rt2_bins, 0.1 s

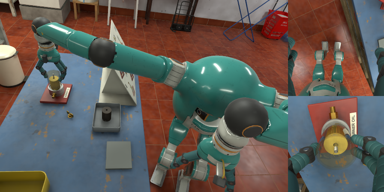R 236 -739 896, -1 0 -100, -32 95 0, 49, tips 0 -34 145, 12 32 147, -12 33 146. L 505 -51 1009, 0 0 -100, 0 -100 0, 126, tips 0 75 145, 12 -74 147, -12 -74 147. Base. Camera 799 -184 1479, -73 -15 -67, -33 93 15

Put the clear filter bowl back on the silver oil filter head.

0 128 128 126 128 128 128 186 128 128 128 128 128 128 128 128 128 128 128 128 128 128 128 0 128 128 128 128 128 128 128 128 128 128 128 128
